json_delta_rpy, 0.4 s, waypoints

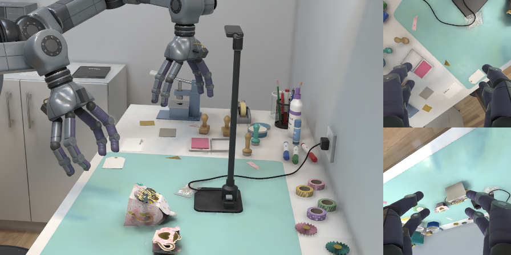R 614 145 163, 37 21 -91, -35 93 7, 95, tips 22 -62 177, 22 52 177, -22 52 177, -22 -52 177. L 462 539 213, 0 0 -100, 0 -100 0, 151, tips 22 88 176, 22 -88 176, -22 -88 176, -22 88 176. Camera 1617 -418 623, -72 62 -32, 65 76 3

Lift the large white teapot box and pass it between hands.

{"right": {"position": {"x": 11.2, "y": 35.9, "z": -45.3}, "rotation": {"roll": 5.3, "pitch": -20.6, "yaw": 15.6}, "grip": 0.73, "thumb": {"thumb_x": 0.0, "thumb_y": -3.0, "thumb_z": -2.0}, "index": {"index_x": 0.0, "index_y": 13.0, "index_z": -1.0}, "middle": {"middle_x": 0.0, "middle_y": 13.0, "middle_z": -1.0}, "ring": {"ring_x": 0.0, "ring_y": -13.0, "ring_z": -1.0}}, "left": {"position": {"x": -0.1, "y": -0.2, "z": 0.3}}}
